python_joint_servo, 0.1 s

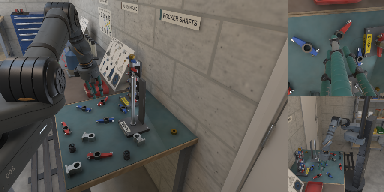R joints -40 -57 64 74 -23 35 -58, 149 626 84, 9 24 -97, 36 90 26, 36. Torso joints 869. Base. Camera 428 -250 608, -1 86 -51, 100 3 3
arm.servo_j([-0.706, -0.992, 1.116, 1.284, -0.404, 0.607, -1.016])
arm.gripper.move(0.036)
torso.move(0.869)
base.move(0.000, 0.000, 0.000)

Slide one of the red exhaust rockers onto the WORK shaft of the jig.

arm.servo_j([-0.699, -0.991, 1.149, 1.277, -0.405, 0.574, -1.003])
